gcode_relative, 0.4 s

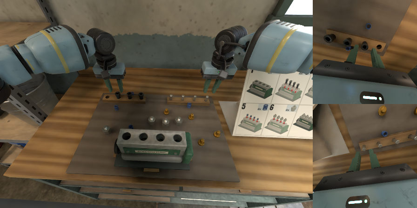R 625 -203 99, 0 0 -100, -1 100 0, 26. L 622 211 86, -1 -1 -100, -1 100 -1, 38. Base. Head 3 48. Camera 195 4 472, 67 4 -74, 6 -100 0

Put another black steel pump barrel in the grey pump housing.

T2 G91 G1 X0.0 Y-0.5 Z-11.8
